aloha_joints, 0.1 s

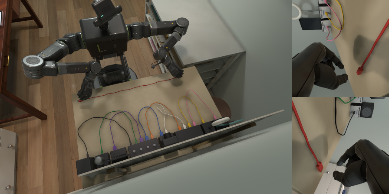R joints 131 35 -117 139 60 -115 76, 428 -256 59, 3 -78 -63, 100 4 0, 5, tips 15 33 124, 16 61 126, 7 44 74, -10 40 66, -22 39 60. L joints 130 83 -117 139 32 -97 34, 435 453 57, 1 77 -63, -100 1 0, 5, tips 15 -33 125, 16 -61 125, 6 -44 74, -10 -40 66, -22 -39 59. Torso joints 130. Base. Camera 954 -30 997, -39 18 -90, 30 95 6
[2.267, 1.454, -2.033, 2.419, 0.554, -1.689, 0.590, 0.05, 0.015, -0.033, 0.125, 0.016, -0.061, 0.125, 0.006, -0.044, 0.074, -0.010, -0.040, 0.066, -0.022, -0.039, 0.059, 2.290, 0.618, -2.042, 2.433, 1.043, -2.010, 1.332, 0.05, 0.015, 0.033, 0.124, 0.016, 0.061, 0.126, 0.007, 0.044, 0.074, -0.010, 0.040, 0.066, -0.022, 0.039, 0.060, 0.130, 0.000, 0.000, 0.000]

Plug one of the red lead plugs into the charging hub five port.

[2.259, 1.470, -2.041, 2.420, 0.540, -1.692, 0.594, 0.04, 0.015, -0.033, 0.125, 0.015, -0.060, 0.125, 0.006, -0.044, 0.074, -0.010, -0.040, 0.066, -0.022, -0.039, 0.059, 2.296, 0.600, -2.060, 2.432, 1.072, -2.014, 1.375, 0.05, 0.015, 0.032, 0.125, 0.016, 0.061, 0.126, 0.006, 0.044, 0.074, -0.010, 0.040, 0.066, -0.021, 0.039, 0.060, 0.131, 0.000, 0.000, 0.000]
